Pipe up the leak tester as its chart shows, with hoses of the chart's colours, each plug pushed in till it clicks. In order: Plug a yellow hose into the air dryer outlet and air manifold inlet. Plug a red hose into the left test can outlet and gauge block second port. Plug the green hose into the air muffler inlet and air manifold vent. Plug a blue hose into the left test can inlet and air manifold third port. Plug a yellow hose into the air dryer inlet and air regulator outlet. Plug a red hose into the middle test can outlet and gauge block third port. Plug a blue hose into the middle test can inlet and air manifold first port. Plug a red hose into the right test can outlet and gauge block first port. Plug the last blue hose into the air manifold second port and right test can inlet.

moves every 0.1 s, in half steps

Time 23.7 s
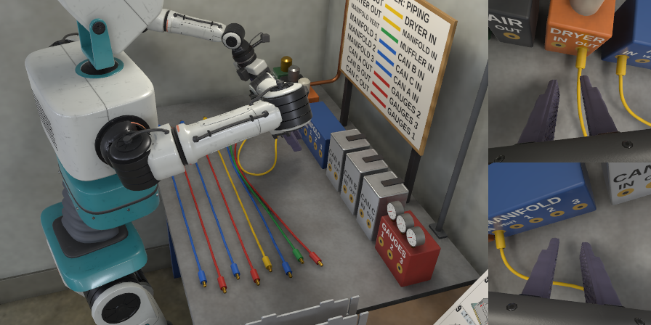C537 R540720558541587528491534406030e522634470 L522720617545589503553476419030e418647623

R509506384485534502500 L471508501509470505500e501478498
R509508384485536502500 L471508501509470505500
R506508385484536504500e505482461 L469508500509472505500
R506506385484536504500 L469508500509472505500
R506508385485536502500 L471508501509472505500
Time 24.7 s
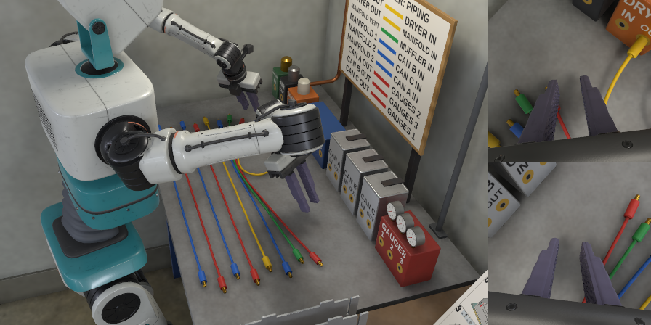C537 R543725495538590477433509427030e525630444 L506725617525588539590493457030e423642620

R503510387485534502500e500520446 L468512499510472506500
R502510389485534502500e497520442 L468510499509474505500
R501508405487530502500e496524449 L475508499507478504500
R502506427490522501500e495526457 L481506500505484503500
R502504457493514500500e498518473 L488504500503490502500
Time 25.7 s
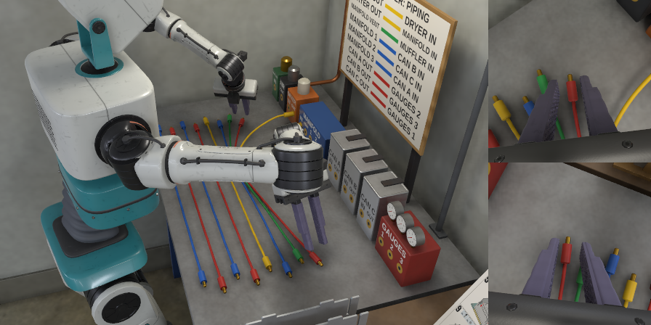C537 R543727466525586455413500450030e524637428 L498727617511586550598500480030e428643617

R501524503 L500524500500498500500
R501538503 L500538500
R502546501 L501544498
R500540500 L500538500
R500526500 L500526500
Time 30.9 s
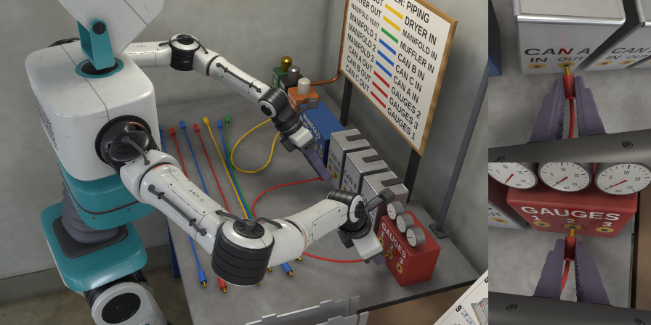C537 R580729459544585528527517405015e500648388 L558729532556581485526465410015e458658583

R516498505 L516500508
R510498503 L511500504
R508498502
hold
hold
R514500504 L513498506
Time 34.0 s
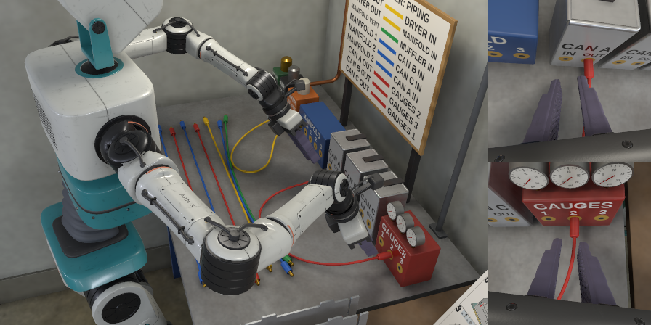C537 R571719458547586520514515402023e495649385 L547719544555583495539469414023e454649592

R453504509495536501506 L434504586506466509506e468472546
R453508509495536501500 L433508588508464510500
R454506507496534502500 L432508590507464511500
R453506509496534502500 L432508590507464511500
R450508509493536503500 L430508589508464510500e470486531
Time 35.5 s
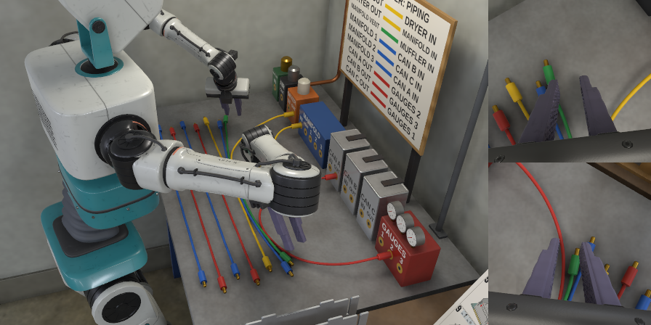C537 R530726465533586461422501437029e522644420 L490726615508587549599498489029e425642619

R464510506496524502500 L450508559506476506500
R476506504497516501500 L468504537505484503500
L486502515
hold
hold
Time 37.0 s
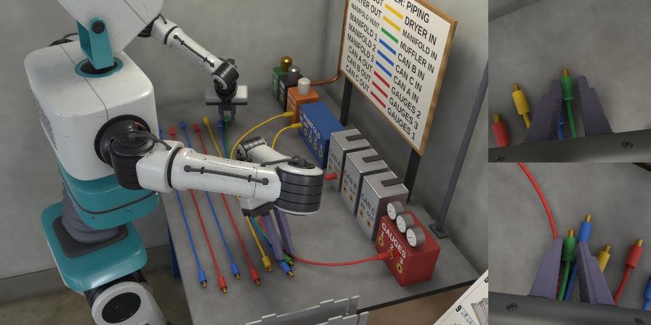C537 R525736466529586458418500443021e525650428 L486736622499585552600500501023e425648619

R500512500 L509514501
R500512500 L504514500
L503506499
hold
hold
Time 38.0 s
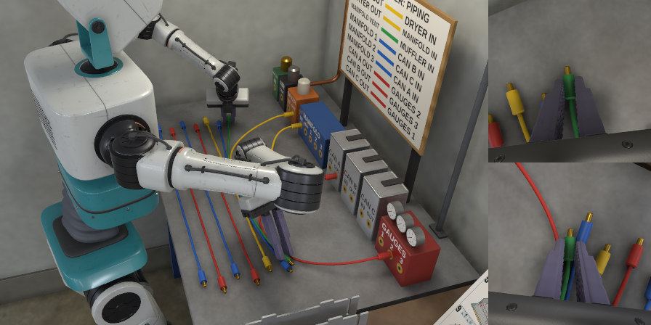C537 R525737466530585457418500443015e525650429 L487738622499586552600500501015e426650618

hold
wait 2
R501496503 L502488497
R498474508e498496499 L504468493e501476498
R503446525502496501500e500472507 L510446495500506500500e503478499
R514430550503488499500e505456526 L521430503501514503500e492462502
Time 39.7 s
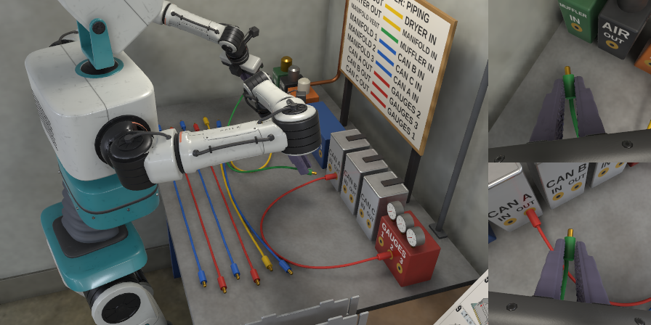C537 R542713524548587491468508406015e526638459 L508715640525584548581509442015e419638621

R497504613505466499500 L520498533502534504500e481500508
R490508613507466497500 L515502533502534504500
R486510613508468498500 L514504532502534504500
R484512612507468500500 L510508530502534504500
R484514612505468499500 L507510530502534504500
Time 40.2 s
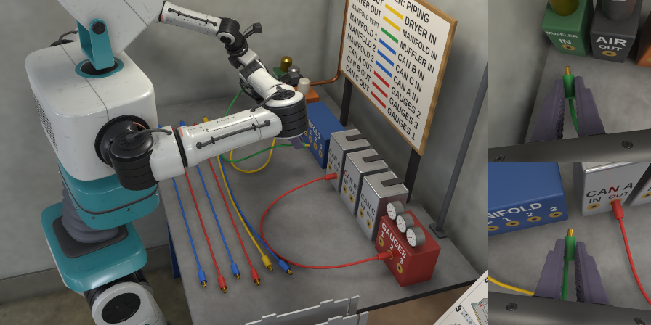C537 R539715556549587510499513401015e521641476 L512716649536584540557513419015e415640623

R483516613505468499500 L507510530502534504500
R484518612505468499500 L507516530502534504500
R487522607507470500500 L510524530502534504500
R496532584507478500500 L515532525503526502500
R507546546504488498500 L517542515503514502500
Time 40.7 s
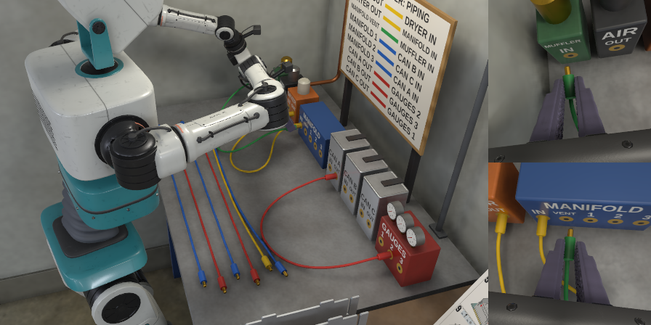C537 R536721584545586526525516405015e513648493 L515721657544585529530516406015e414646624

R512542519503494499500 L516534505502506501500e519516492
R507520504 L506516501e509504496
L500502500e503498499
hold
R501502498
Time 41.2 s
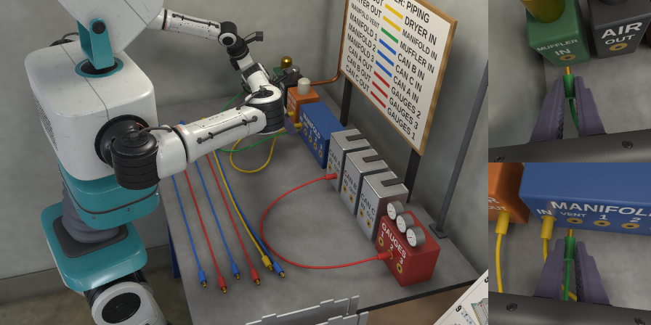C537 R538726587544585529528517406015e512651494 L517726658544585528528517405015e416647623

hold
hold
R508506502 L506510501500500504500
R516512505 L511520504499498506500
R519512504501500498500 L517516506
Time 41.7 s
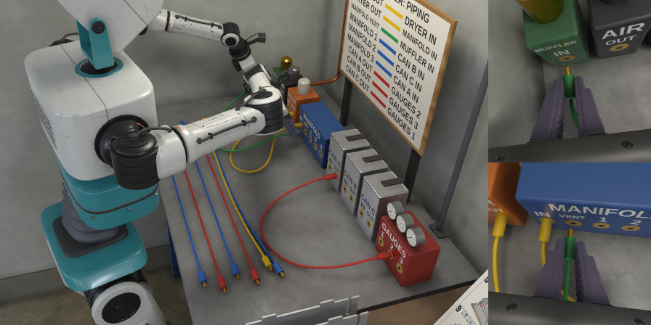C537 R539727587544585528528517405015e511652495 L518728658542586528528517405015e420649622

R519504504 L519504507
R517498506 L520498505500500500500
R515498507 L519500504
R513500506
R510500503501500498500
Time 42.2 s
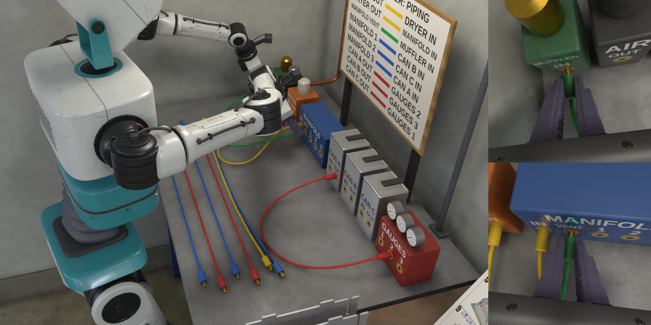C537 R543728588544585528528517405015e510653496 L522729659540587528528517406015e425651619

hold
hold
R514500504500500500500 L514500504
R519500507500500504500 L522500506
R525500508 L525500508
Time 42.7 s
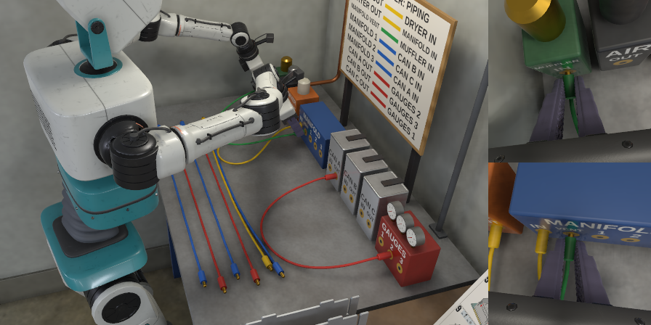C537 R543728588541587527527517405015e510654496 L523729659540588528528517406015e427652618

R533500511 L530500509
R534500509502500497500 L529500510
R528500508 L524500507
R511500502 L508498502
R501498498 L497500498
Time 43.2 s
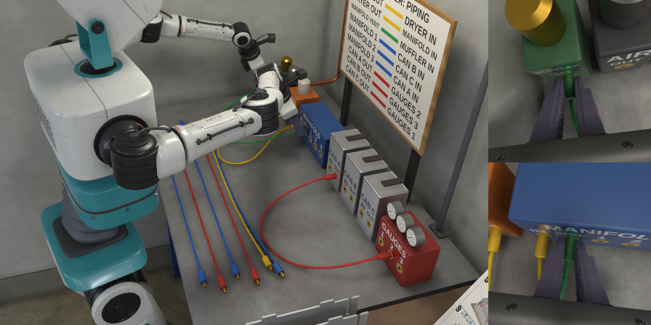C537 R545728589541587528528517405015e509654497 L524729660540587528528517406015e429652617

R498498496 L495498497
R499498497 L495498497
hold
hold
R499498497498500499510 L497498498499500502510
R499498497498500499508 L495498497499500502508
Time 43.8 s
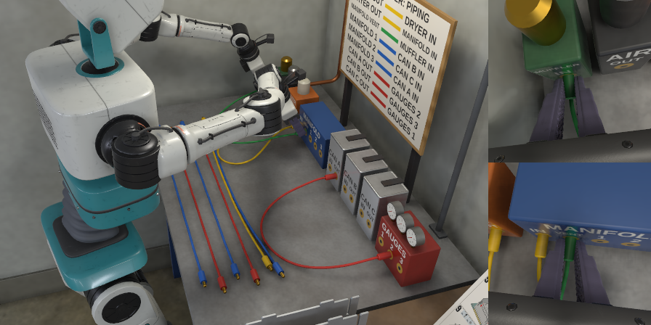C537 R545728589542586528528517406015e510654496 L524729660541587528528517406015e427652618

hold
hold
hold
hold
R494490499 L496492500
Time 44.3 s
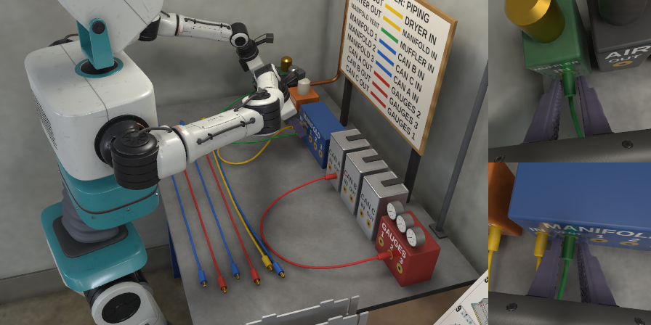C537 R544728588542586528528517405023e510654496 L523729659541587528528517406023e426652618

R484468492 L485470493
R476454469500506500500 L473456483500496500500
R472456439499516502500 L461454472498486499500e454452519
R475472413498526503500 L454466463497476498500e456452515
R481492395497532505500 L455486461497470498500
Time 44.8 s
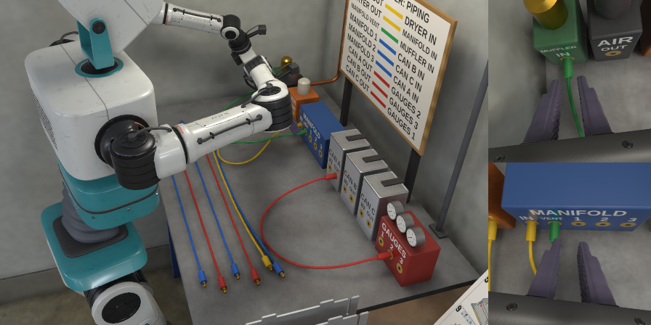C537 R538718576544587523517517403023e516645487 L515719654539586531538516409023e416642623

R485506386494536506507 L459504464495466497507
R487510382494538506500 L462506463495464497500
R486510384495538504500 L457506463495466497500
R486510384495538504500 L458506461497466498500
R486510384494538506500 L458508461496464500500
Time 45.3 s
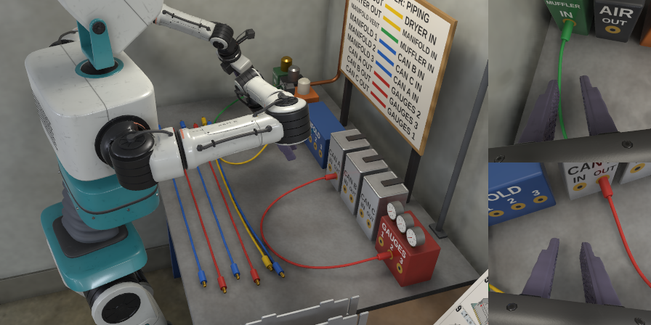C537 R534720545546589505483514403030e523643471 L503720643530587540566511425030e411640624

R484512383494538506500 L460508462494466499500e501490498
R484512383494538506500 L460508462495466497500
R483510385492538505500e510496445 L458508461495464497500
R483510385492538505500 L457510460495466497500
R483512385495538504500 L458510461497466498500
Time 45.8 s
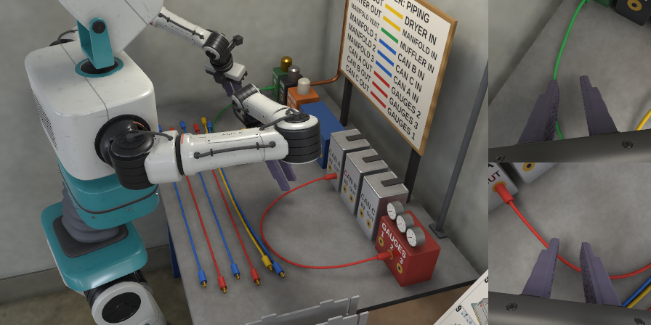C537 R530722513541590486450509414030e527642454 L492722632519588544587506451030e411638624

R481514384495538504500 L458510461496466500500
R480512385494538506500 L460510457494466499500
R480512385494536506500 L459512459495464497500
R482512386495536504500 L457512460497464498500
R481512388495538504500 L458510458497466498500e509498496
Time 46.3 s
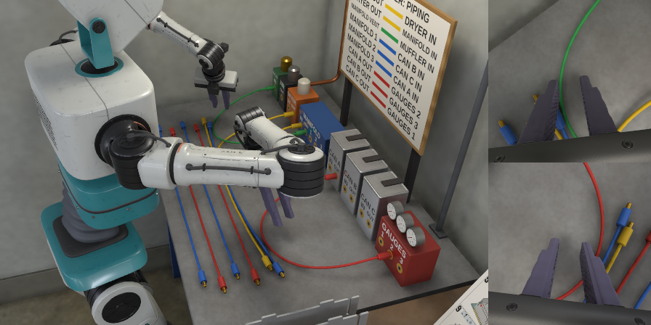C537 R525725482530591471423505436030e525645431 L480725621506589545598502482030e413640624

R481510388494538506500 L459510459495466497500
R483508401495532504500e472502422 L463510464497470498500
R485506423496526502500 L471508471497476498500
R490504450496516502500 L483506482498484499500
R496502479
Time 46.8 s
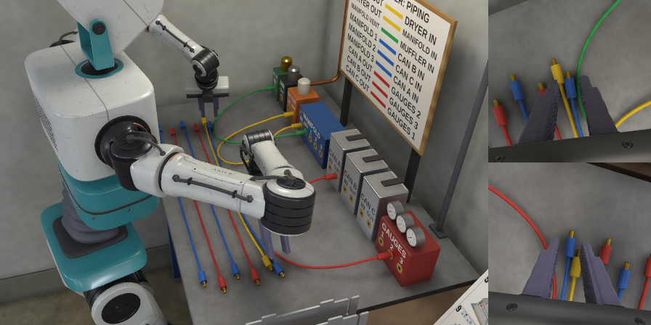C537 R520727458517591462409500459030e518646412 L471727613497590543600500507030e414641624

hold
L500500500
R500500500500502500500
hold
hold
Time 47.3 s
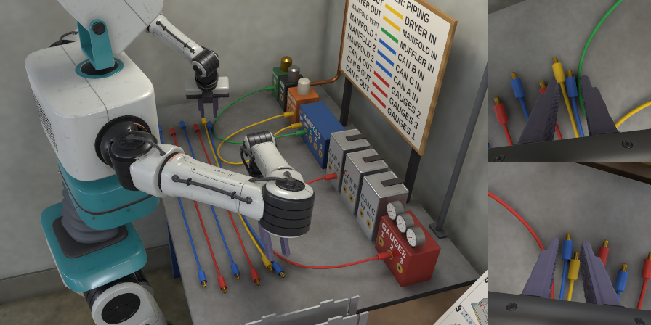C537 R520727457517591461408500460030e518647412 L471727612497590543600500507030e415641623

R503506502500498500494 L500508519498500499477
R505514503 L500516539
R506520506500498500500 L497528555
R508522507500498500500 L497536559
R507522504500498500500 L498538538
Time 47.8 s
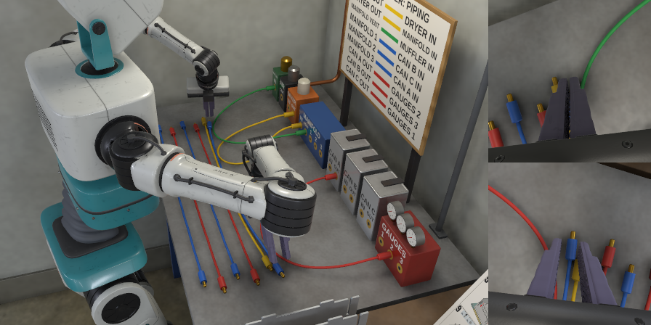C537 R522731459517591461409500459024e519648413 L471733623497591542600500508003e410644625

R503518502 L499534513
R500514500 L501520503e505504499
R500510500 L500510500502500501520
hold
hold
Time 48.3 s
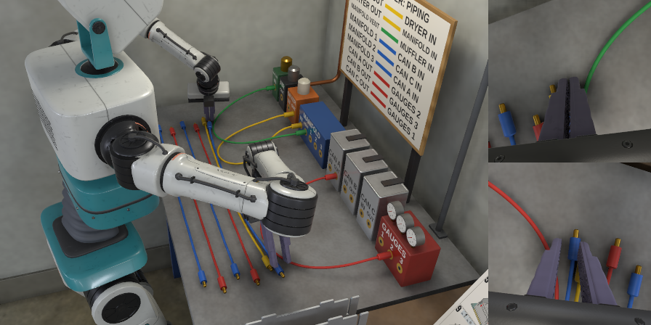C537 R522735459517591461409500458024e520649414 L471738625497590543600500508003e411646625

hold
hold
hold
L501500498
R497502498 L501500491
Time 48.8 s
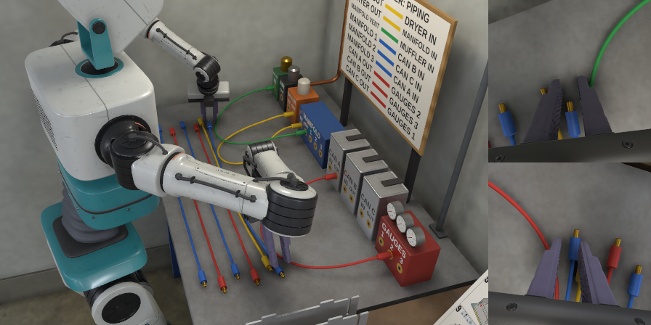C537 R522735459517591462409500458024e520649414 L471738625497590543600500508023e411646625

R495506497 L501500479
R495508497 L499500474
R495508497 L499500474
R498506499 L500500472
R502506501 L502502473
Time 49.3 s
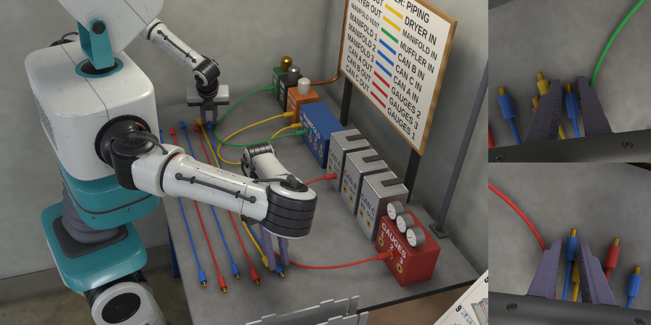C537 R521736458518591461409500458023e520650414 L471738618497590543600500507023e414647624

R503510502 L502502473
R502512504 L503502476
R502516504 L501502482
R502518504 L503502488
R501520505 L503500495
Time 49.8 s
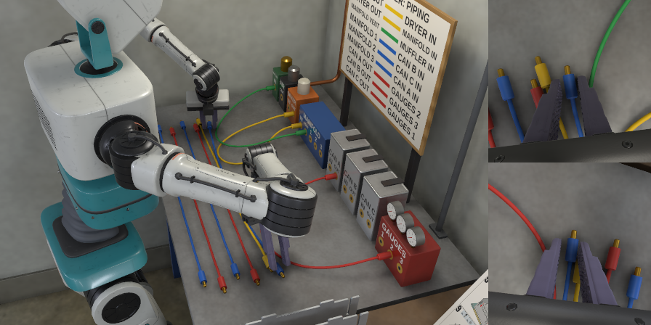C537 R522736458517590460409499458024e520650415 L471739613497590543600500507023e417647623

hold
R501518505505500499476 L502500501498500499477
R501518505505500499500
hold
hold
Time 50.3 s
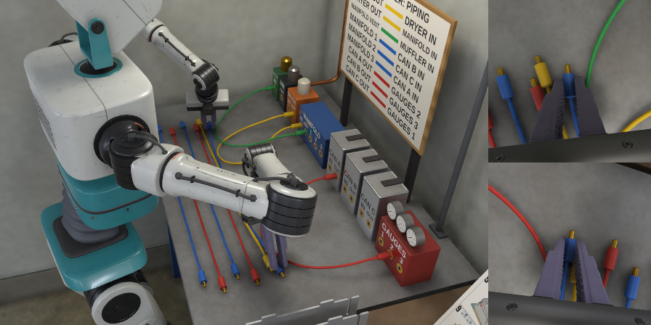C537 R521736458517590460409499458014e520650415 L471739612497591542600499507015e416647623

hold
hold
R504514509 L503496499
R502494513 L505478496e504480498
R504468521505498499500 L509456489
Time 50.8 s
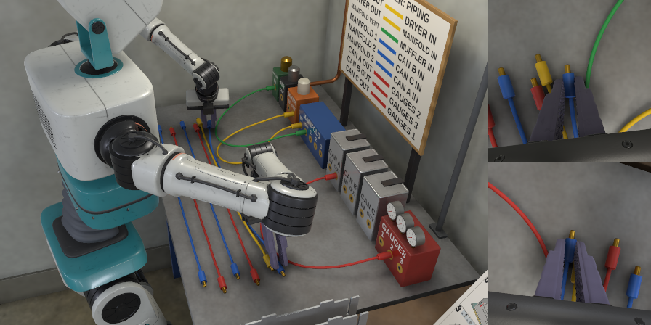C537 R522736459518590461409499458014e520650415 L471737612497591542600499507015e416646623

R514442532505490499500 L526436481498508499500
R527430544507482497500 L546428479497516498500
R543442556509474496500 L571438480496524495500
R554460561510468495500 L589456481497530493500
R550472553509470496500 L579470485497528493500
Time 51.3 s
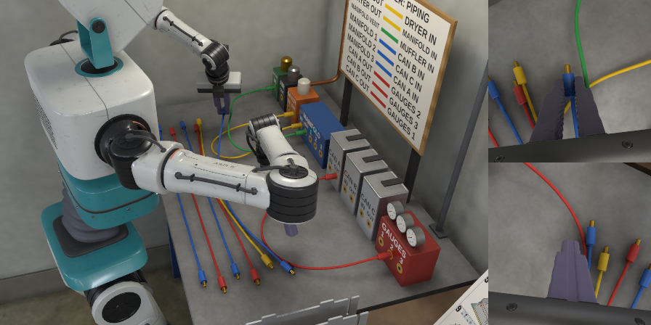C537 R530721472527592472419506441000e521643417 L486720607507592539599497490015e421639620

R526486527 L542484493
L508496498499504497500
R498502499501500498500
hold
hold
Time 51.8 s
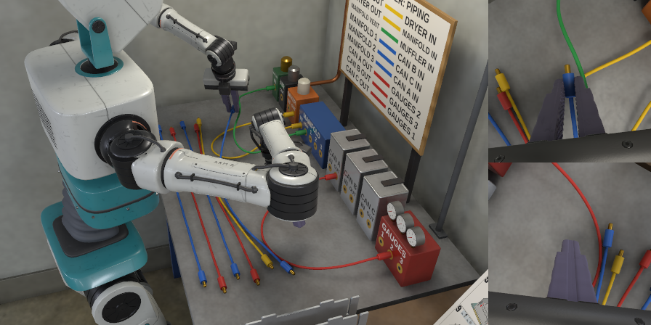C537 R534719475530593476424508436000e521643418 L491718606512592538598494483015e422638620

R499502497500500500529 L500500500
R491506483497502501500
R483514466495502501500
R474524447492504502500
R468532434489506503500
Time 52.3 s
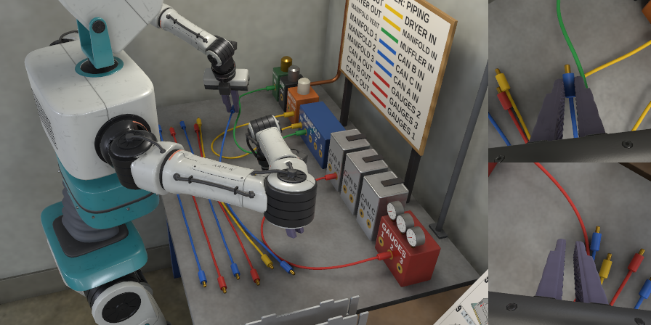C537 R530722468528592472422505437023e519644413 L491718606512592538598494483015e422638620

R471532443491506504500
R481524463493504503500 L498498499
R489514479 L486494496
R497504493497500501500 L472486492
L454476487
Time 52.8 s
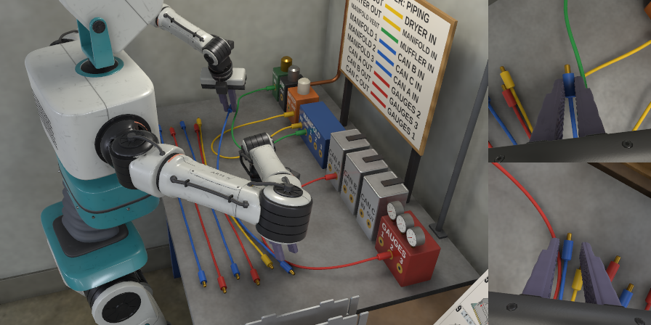C537 R525727459526591467421500439029e517647409 L488717605512592538598494483015e420637621

L442470484
L449474483
L462482489
L481492496
L496498500
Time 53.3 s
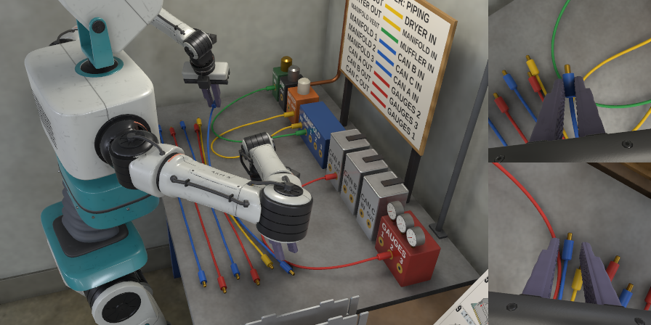C537 R525727459526591466421500439029e517647409 L477711601512592538598494483015e412635623

hold
hold
R493522496500502500494
R488540493500504500500
R493540496
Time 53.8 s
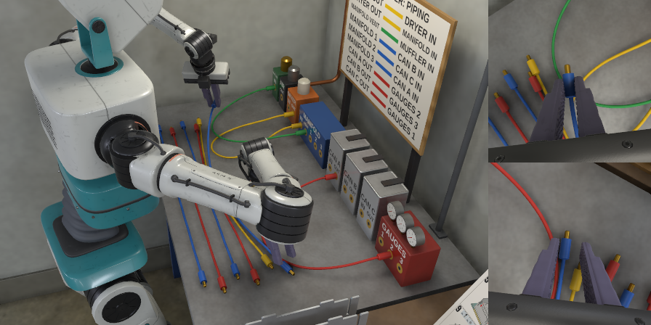C537 R524732458525591466420500440029e517649410 L477711601512592538598494483015e413635623

R501528503
R502518504
R500512500
R493506496
R489504491
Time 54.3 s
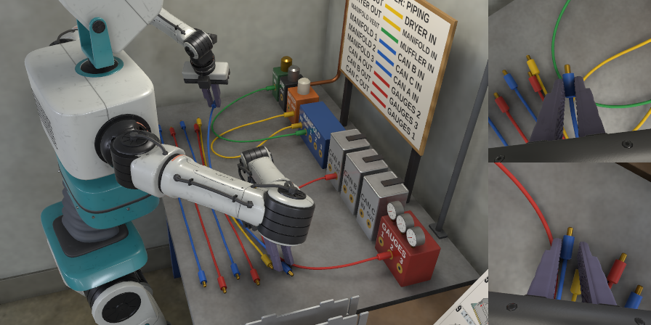C537 R524737458525591466420500441023e518651411 L477711601512592538598494483015e413635623

R491508492
R495512497
hold
R500502500
R500502500500500500477
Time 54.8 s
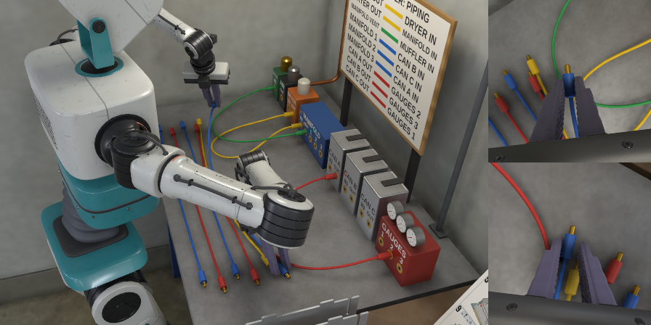C537 R522738457525591466420500441023e518652410 L477711601512592538598494483015e413635623

hold
hold
hold
hold
hold
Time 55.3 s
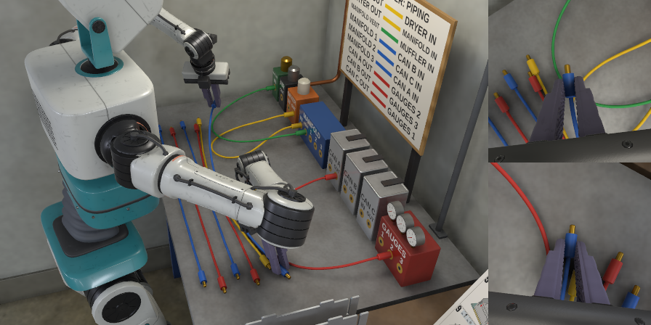C537 R522739457525591466420500441015e518652410 L477711601512592538598494483015e413635623

R500496500 L503500499500502500500
R499476506e503482502 L519498495498506499500
R501454514e502476504 L538498490496512495500e513494494
R511436528503492499500e503474507 L562498486495518492500e508494498
R526430546505484499500 L582496484494524491500e527502490
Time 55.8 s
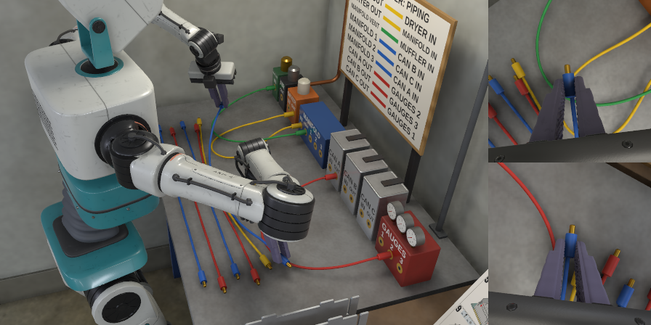C537 R523730460526591468421501439015e518647411 L485710600518592534596491475015e415634622

R544440559505476499500 L589496481494528491500e533504487
R559456568508470498500 L586498477493530489500
R562466572509466496500 L583500475493530489500
R557468572512466496500 L578500472493528489500
R553472571512466496500 L571502471493528489500
